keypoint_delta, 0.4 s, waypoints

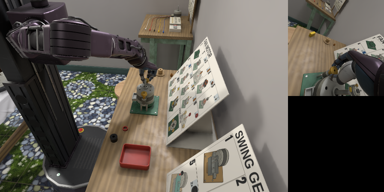R 13 466 692, -1 100 -1, 71 2 70, 18, tips 12 24 104, 20 54 106, 5 54 105, -8 34 49, -18 33 45. Base. Camera 578, 0 63 78, 100 0 0

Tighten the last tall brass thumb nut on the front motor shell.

R500500498505501530500500478t503502499i500497499m499500500r499501502l500501502 B500500500
